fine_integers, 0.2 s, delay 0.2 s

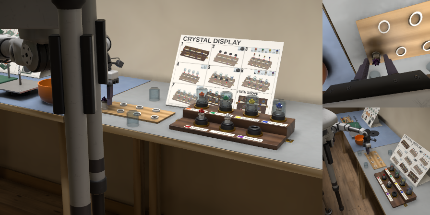R 609 -133 841, 1 0 -100, -51 -86 0, 42. Base. Camera -1148 -323 1355, 96 -2 -29, -2 -100 0
60886,-13340,84064,-30286,8347,-107,4153,0,0,0

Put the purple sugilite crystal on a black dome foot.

60886,-13341,84069,-30289,8347,-103,1753,9,4,0
